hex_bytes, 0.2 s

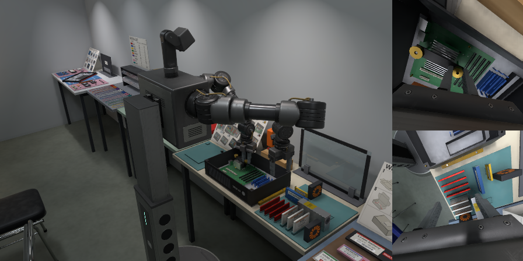R 333 822 1291, 0 100 0, 90 0 44, 80. L 225 969 1647, 0 100 0, 76 0 -64, 22. Base. Camera 1054, -3 42 91, 100 7 0

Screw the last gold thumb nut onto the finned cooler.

80080080080080080046480080080080080053CB25800800800
